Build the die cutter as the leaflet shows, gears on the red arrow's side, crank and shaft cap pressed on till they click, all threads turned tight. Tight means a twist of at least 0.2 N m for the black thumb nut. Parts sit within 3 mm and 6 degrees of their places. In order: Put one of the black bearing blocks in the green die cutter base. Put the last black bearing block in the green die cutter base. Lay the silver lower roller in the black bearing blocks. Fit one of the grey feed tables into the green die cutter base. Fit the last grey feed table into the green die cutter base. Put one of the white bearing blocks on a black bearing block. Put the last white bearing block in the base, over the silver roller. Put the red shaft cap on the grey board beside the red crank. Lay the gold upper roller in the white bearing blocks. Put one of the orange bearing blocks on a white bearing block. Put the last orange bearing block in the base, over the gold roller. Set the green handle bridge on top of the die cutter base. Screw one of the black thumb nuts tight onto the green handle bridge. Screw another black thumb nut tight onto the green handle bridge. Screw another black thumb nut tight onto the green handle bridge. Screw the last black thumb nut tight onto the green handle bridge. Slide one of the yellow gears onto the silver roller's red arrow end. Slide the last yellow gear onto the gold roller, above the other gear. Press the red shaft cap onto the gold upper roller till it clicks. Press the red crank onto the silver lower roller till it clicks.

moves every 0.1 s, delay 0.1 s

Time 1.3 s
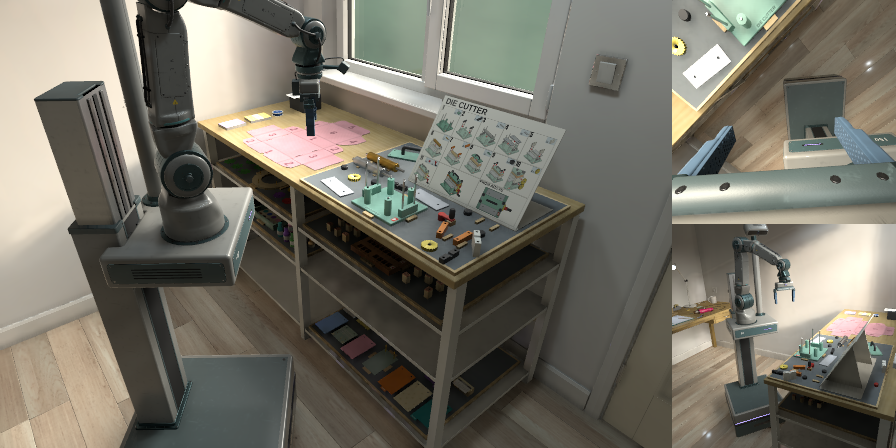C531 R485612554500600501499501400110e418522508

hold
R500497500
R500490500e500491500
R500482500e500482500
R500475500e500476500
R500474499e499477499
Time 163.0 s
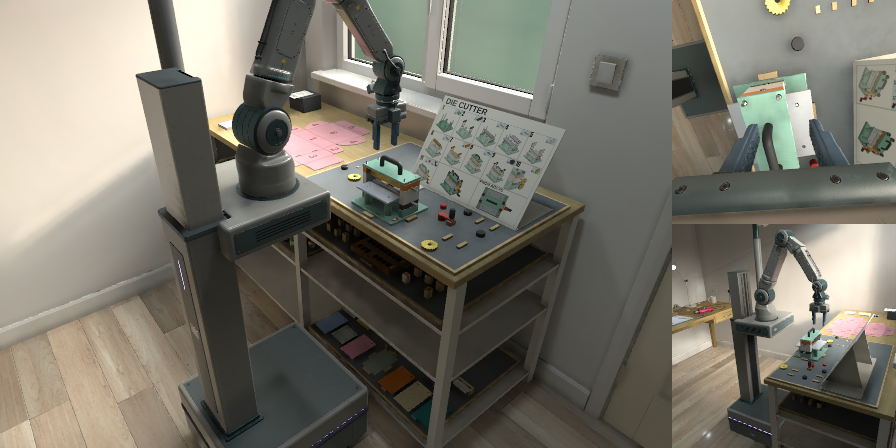C531 R538640590500600501586500551047e486517558

R489529543500509500495
R490536538501508500500
R492542531501506500500e511526538
R495545521501504500500
R497544513500502500500
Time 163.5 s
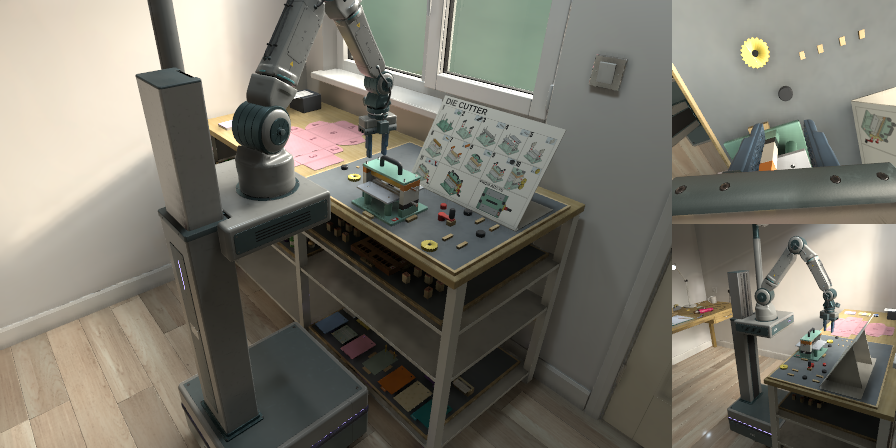C531 R534658609500600501592500539043e492527576

R498536507
R499526502500501500497
R500514500501500500497
hold
hold
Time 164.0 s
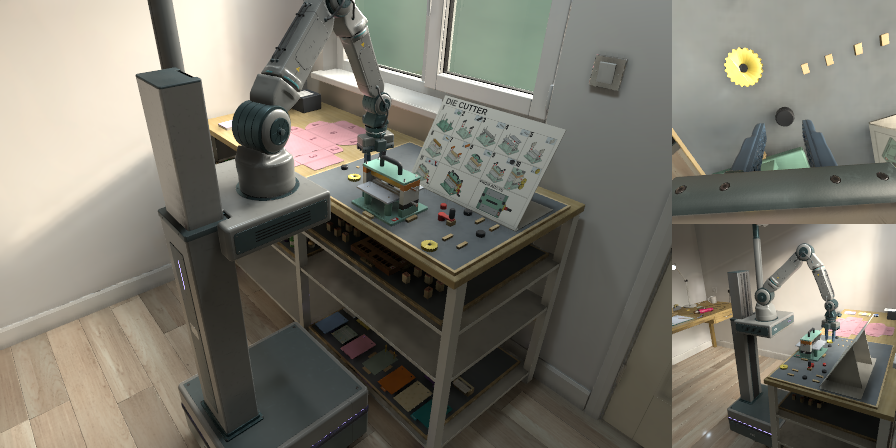C531 R533672612500600501593500538040e499537586

hold
hold
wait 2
R500508500
R500517500
R501523500
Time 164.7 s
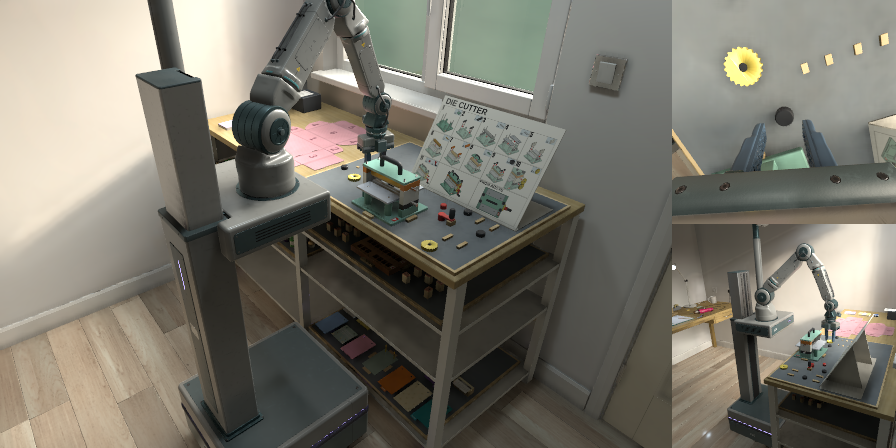C531 R533672612500600501592500538040e499538586

R501522500
R500516500
R500510500
R500505500
hold
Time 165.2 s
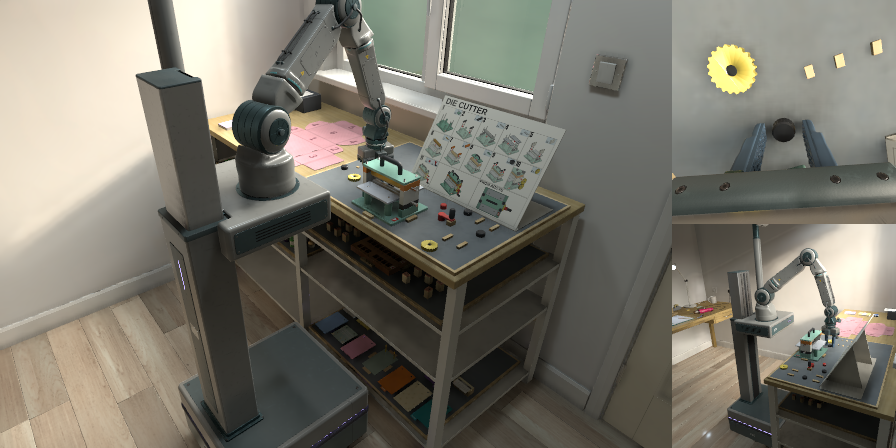C531 R533682612500600501592500538040e504544589

hold
R500499499500500500460
hold
hold
R500500500
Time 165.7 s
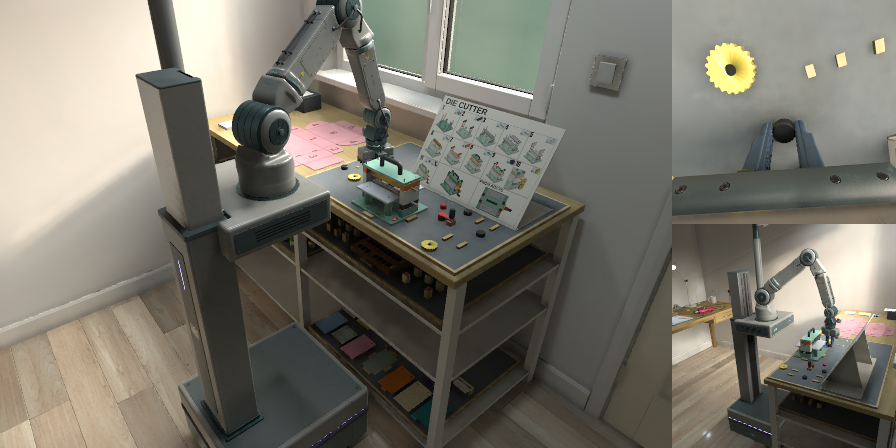C531 R534682612500600501592500538023e504545589

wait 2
R500489500
R500475500
R500460500500501499500
R500452499500504500500
R500452498500515500500
